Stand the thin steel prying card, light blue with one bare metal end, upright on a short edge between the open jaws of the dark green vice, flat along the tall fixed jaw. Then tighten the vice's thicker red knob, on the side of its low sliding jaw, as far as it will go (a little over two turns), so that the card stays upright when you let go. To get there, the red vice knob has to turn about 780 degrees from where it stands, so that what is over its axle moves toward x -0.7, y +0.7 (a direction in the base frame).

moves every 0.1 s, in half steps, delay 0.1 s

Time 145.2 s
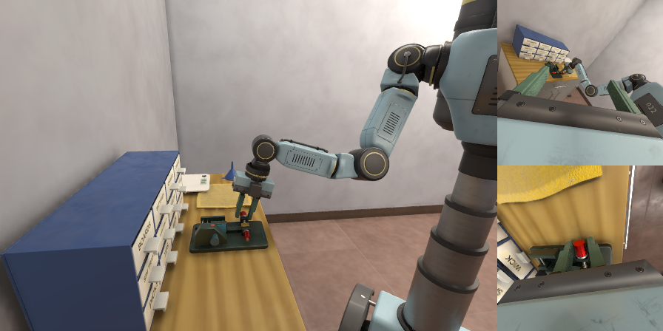C519 R500595406479598494597522511027e589555412 L615494297425507565558460571110e714523295

R504496501507500439500
R504498501504500450500
R504500498503500461500
R504500498503498474500
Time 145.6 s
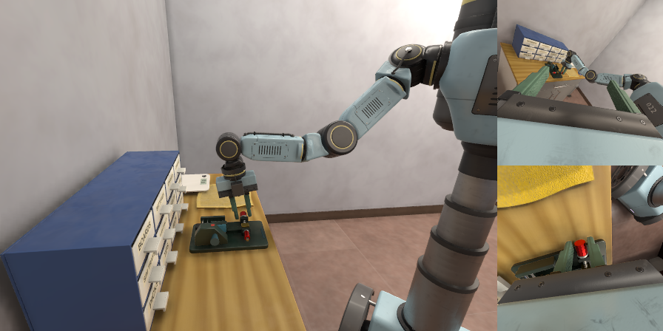C519 R500595406524597499597476510027e561534416 L615494297425507565558460571110e714523295

R504500498501498486496
R503500500500500497500
R500502500498500512500
R498504499497500526500
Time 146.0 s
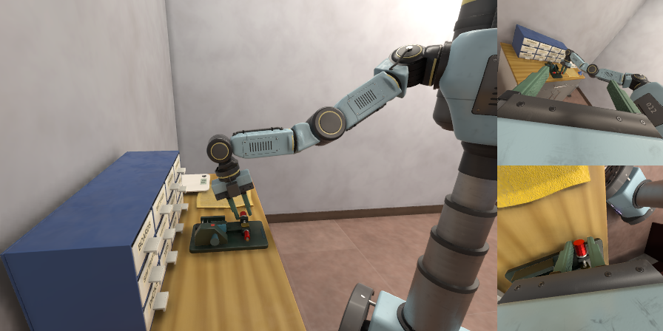C519 R500595406526596499596474510027e559532416 L615494297425507565558460571110e714523295

R498504499496500540500
R500502500494500549496
R500502500495500555500
R497502500494500562496
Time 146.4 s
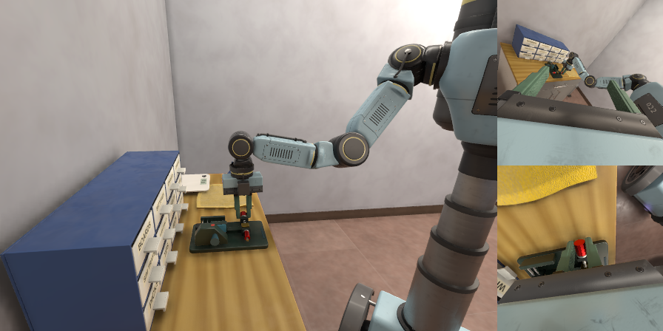C519 R500595406492600495599508511021e579549412 L615494297425507566558460571110e714523295

R497502500493500569500
R497502500494500572500
R497502500493500573500
R497502500491502572500
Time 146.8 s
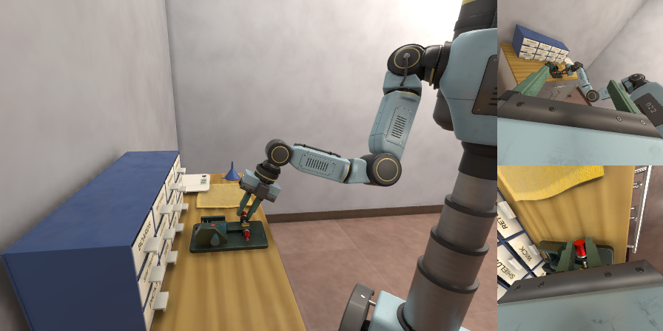C519 R500594406448585491585553509020e598559413 L615494297425507566558460571110e714523295

R499502502492502571500
R499500502493502563500
R500500500494500552500
R500500500496500537500
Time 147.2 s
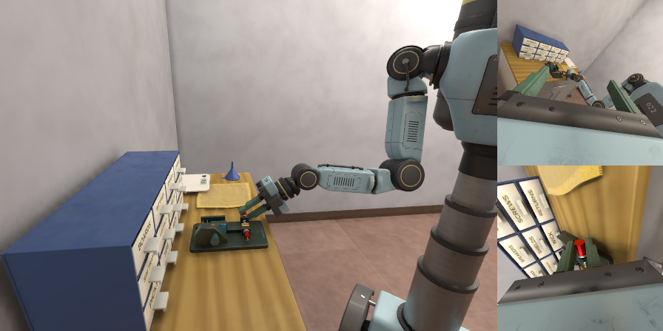C519 R499593406411544487544590504020e623566420 L615494297425507566558460571110e714523295

R500502500497500523510
R500502500498500509506
R501502498499500494500
R498504499502500481500
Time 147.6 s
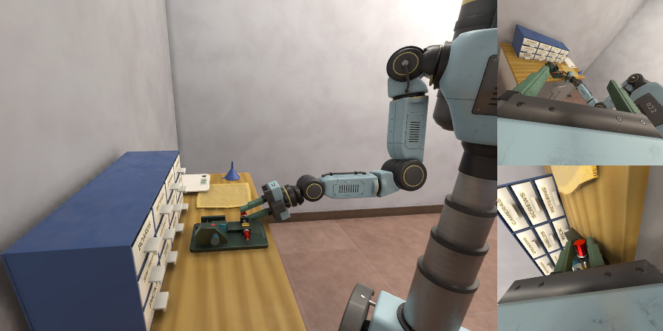C519 R500593406407535487535594503026e624566422 L615494297425507565558460571110e714523295

R498504499503500467500e475498490
R498504499504498450500
R501504498506498435500
R501504498509498428500
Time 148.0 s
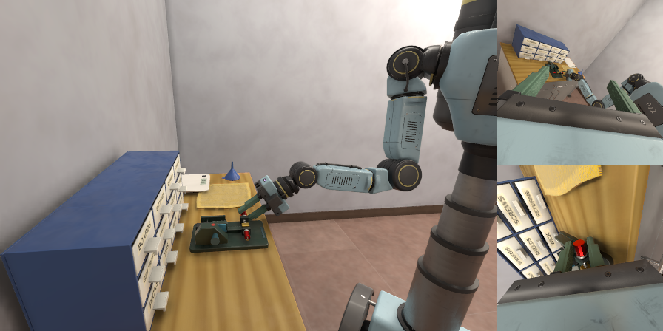C519 R499594406426566488565575506026e614565418 L615494297425507565558460571110e714523295

R504504498509500425500
R506504499509500425500
R506502499509498425500
R504500501507498427500
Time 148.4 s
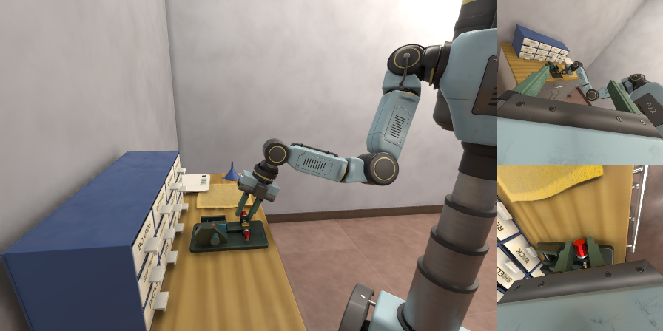C519 R500595406464593493593536510026e596559413 L615494297425507565558460571110e714523295

R504498501506500428500
R504498501506500438500
R504498501506500448500
R504500498504498460500
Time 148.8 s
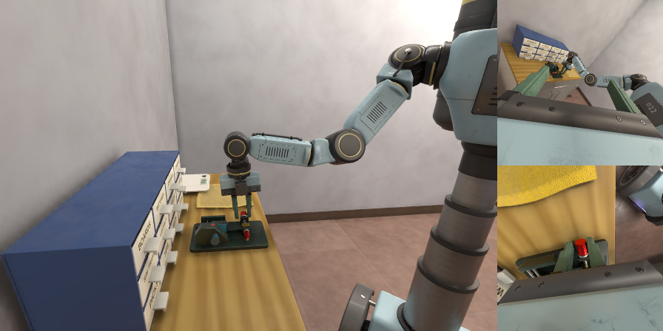C519 R500595406517599498598484510026e566538414 L615494297425507565558460571110e714523295

R504498498502498471500
R506500499501500483500
R503500500501500493500
hold
